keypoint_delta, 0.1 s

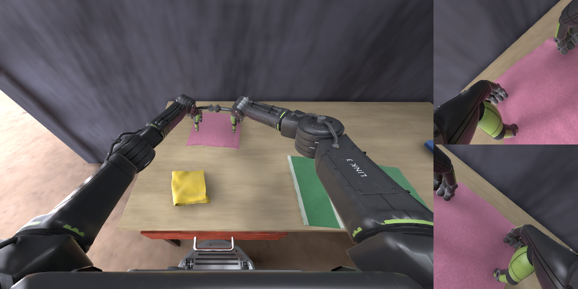R 94 531 600, 0 100 0, 7 0 100, 60, tips 15 9 124, 21 84 126, 4 84 125, -12 85 121, -28 87 109. L -102 534 615, 0 100 -1, -9 -1 -100, 60, tips 15 -9 124, 21 -84 125, 4 -84 125, -13 -84 122, -28 -87 109. Base. Head 0 49. Camera 1357, 0 75 66, 100 0 0

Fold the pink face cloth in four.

R500500500t500500500i500500500m500500500r500499501l500500500 L498501500501499505500499496t500499500i500500500m500500500r500500500l500500500
